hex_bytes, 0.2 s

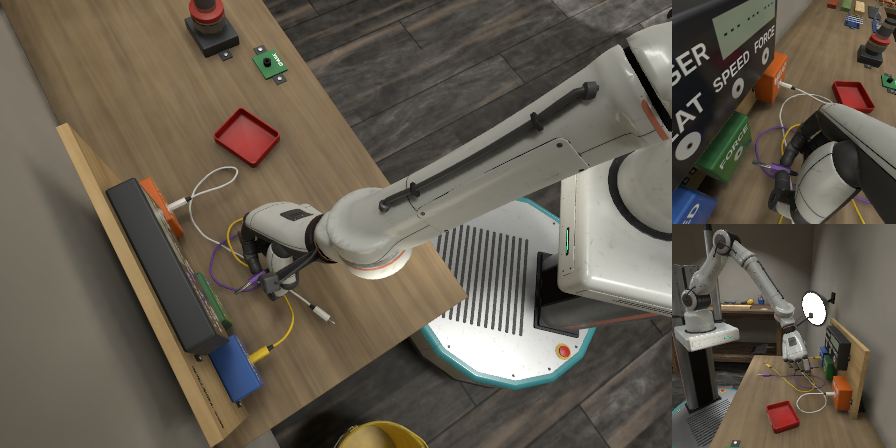R -64 705 147, -21 90 -39, -53 23 82, 0, tips 26 52 154, 27 79 156, 9 64 89, -14 61 80, -31 59 73. Base. Camera 745, 8 94 33, 100 -9 0

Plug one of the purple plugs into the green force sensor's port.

8387FC82880E80A84DFF7800800800800800800800800800800800800800800800800800800
